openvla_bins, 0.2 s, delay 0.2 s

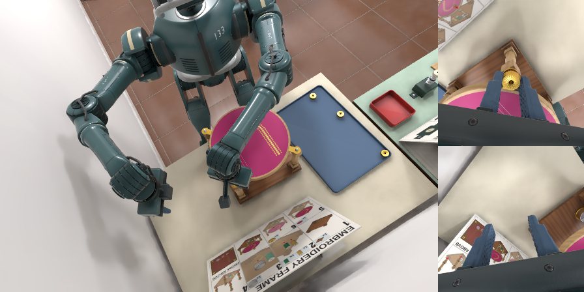R -145 150 743, 19 38 91, 3 -93 38, 48. L 47 110 799, 18 38 90, -93 -24 29, 24. Base. Camera 982, -18 -38 -91

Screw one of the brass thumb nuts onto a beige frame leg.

128 128 128 128 128 128 112 128 128 128 128 129 128 87 128 128 128
